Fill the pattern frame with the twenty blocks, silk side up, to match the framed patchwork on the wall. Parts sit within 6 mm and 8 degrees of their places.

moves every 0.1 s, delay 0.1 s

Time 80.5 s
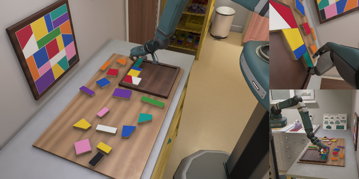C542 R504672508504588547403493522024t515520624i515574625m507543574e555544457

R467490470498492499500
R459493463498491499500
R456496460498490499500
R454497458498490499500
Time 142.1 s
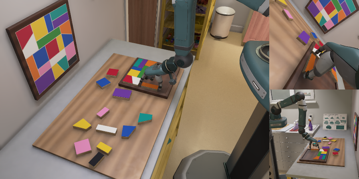C542 R518673457494598516408488538055t515501625i515597626m507544568e547536442

R490500504m500500506
R493500503
hold
hold
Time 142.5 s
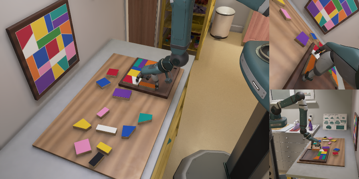C542 R514673459494598516408488537061t515495625i515598625m507543574e547536442

Rt500498500i500502500
R500500500t500494499i500507499
hold
Rt500496499
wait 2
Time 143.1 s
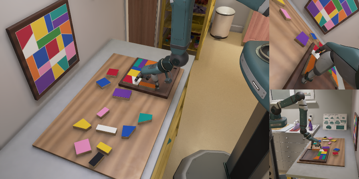C542 R514673459494598516408488537071t515488623i515605624m507543574e547536442

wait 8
R501498499t500502501i500498501
R502496498
R502492499
R501488500499501500500t500506501i500496501
R501489501496506503500t500513501i500489501
